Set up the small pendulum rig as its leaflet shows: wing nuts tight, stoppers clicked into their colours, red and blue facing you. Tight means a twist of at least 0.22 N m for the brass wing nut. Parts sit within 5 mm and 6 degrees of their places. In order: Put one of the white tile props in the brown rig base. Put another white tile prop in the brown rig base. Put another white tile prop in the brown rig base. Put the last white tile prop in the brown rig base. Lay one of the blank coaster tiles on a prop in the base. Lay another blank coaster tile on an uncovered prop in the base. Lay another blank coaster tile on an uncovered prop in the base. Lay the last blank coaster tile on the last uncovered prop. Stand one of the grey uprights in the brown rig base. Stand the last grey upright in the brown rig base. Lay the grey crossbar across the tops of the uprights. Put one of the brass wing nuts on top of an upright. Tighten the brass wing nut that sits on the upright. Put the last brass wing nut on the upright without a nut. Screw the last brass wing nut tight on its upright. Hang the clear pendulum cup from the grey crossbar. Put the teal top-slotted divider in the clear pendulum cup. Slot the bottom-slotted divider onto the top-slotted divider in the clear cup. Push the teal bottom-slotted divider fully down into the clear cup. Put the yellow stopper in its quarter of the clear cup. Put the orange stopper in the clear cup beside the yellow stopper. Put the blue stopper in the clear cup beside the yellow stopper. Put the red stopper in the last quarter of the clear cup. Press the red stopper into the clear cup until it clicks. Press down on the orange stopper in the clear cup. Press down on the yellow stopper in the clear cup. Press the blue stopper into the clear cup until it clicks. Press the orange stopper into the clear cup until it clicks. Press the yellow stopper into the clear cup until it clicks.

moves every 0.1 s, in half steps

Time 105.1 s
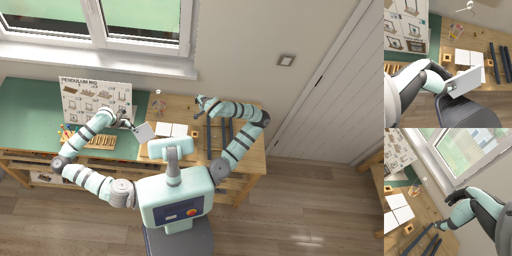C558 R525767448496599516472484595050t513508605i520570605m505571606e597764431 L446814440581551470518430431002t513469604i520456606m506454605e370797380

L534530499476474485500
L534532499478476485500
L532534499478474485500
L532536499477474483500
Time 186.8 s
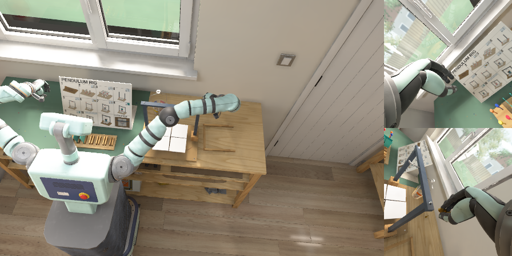C558 R535783466490597520433479571006t513528604i520545605m506548604e489754422 L339770461501598517493517402015t512475604i520447605m505447605e270764431

R463502497478472485500t501512496
R463502497478474485500
R461502498478474485500e472490518
R469502498482480488500
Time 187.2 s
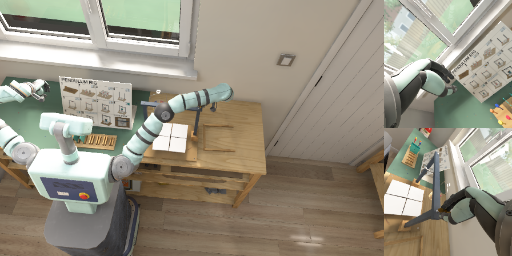C558 R528784465499600502419498558006t513528604i520545605m506548604e483752426 L339770461501598517493517402015t512475604i520447605m505447605e270764431

R484498498491490495500
Rt501510497i499495498m499495498
Rt500508498i499496499
hold
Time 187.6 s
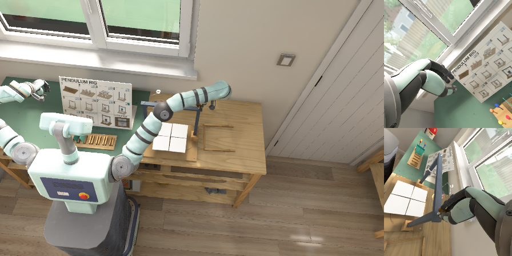C558 R527784465500600500417500556007t513528604i520546605m505548604e482751427 L339770461501598517493517402015t512475604i520447605m505447605e270764431

hold
Rm500496498
hold
hold
R497502496496500503500
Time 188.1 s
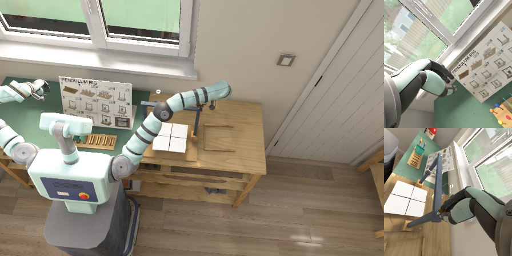C558 R526785465500600500417500556007t513528604i519545605m505548604e482751427 L339770461501598517493517402015t512475604i520447605m505447605e270764431

R497508496493500505500
R497510496495500505500
R498510498497500505500
R496508499
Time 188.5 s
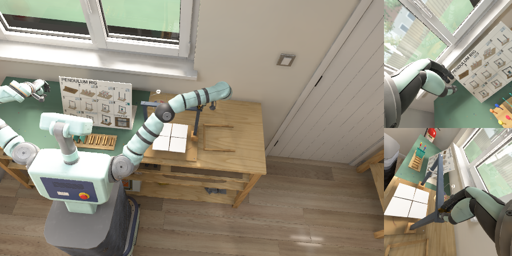C558 R526787465496600496417499556007t513528604i519545605m505548604e484753427 L339770461501598517493517402015t512475604i520447605m505447605e270764431

R497504496
R497500496
hold
hold
